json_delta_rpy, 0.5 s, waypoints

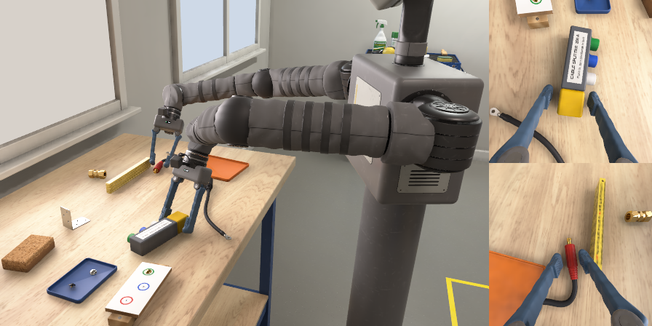R 652 -458 28, 21 55 -81, 98 -12 17, 33. L 554 -52 24, 29 37 -88, 78 -62 0, 70. Camera 429 963 619, -5 -92 -39, -100 4 2

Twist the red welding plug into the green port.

{"right": {"position": {"x": 2.1, "y": 1.9, "z": -8.0}, "rotation": {"roll": -0.1, "pitch": -0.1, "yaw": -0.1}}, "left": {"position": {"x": 0.0, "y": 0.0, "z": -2.0}, "rotation": {"roll": -0.1, "pitch": 0.0, "yaw": 0.4}}}
